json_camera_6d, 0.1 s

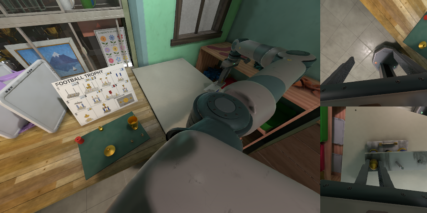R 487 -207 848, 0 65 76, -88 36 -31, 26. L -503 333 127, 0 65 76, 23 -74 63, 128. Base. Head -55 50. Camera 708, 0 -65 -76
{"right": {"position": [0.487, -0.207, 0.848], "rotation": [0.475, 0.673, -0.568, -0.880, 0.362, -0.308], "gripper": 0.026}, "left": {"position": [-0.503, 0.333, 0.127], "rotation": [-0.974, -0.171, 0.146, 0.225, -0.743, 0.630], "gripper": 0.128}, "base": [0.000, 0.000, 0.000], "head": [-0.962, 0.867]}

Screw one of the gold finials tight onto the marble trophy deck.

{"right": {"position": [0.486, -0.207, 0.848], "rotation": [0.475, 0.672, -0.569, -0.880, 0.361, -0.308], "gripper": 0.037}, "left": {"position": [-0.503, 0.333, 0.127], "rotation": [-0.974, -0.171, 0.147, 0.225, -0.744, 0.630], "gripper": 0.128}, "base": [0.000, 0.000, 0.000], "head": [-0.961, 0.867]}
